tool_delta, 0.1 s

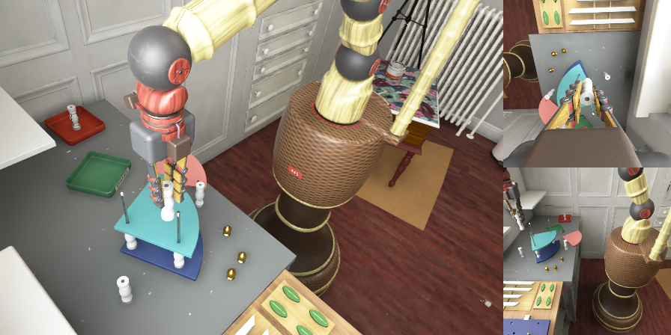R -90 514 427, 0 100 0, -66 0 -75, 22. Base. Camera 1628, 10 70 71, 99 -14 0

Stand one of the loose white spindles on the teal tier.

R492477488501500501478 B500500500
